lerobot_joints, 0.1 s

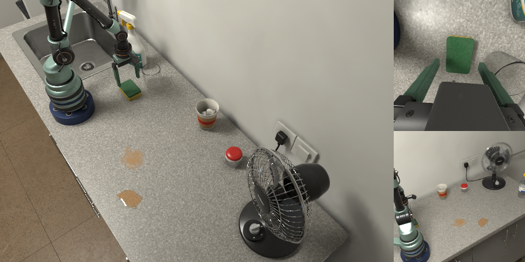R joints -32 1 145 35 -104, 213 132 81, -2 -1 -100, 70 71 -2, 80. Camera 633 -862 1081, -7 60 -79, 99 14 1
{"j1.pos": -31.7, "j2.pos": 1.3, "j3.pos": 145.3, "j4.pos": 34.7, "j5.pos": -103.5, "grip.pos": 100}

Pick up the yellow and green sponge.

{"j1.pos": -31.3, "j2.pos": 10.6, "j3.pos": 145.3, "j4.pos": 25.5, "j5.pos": -103.6, "grip.pos": 100}
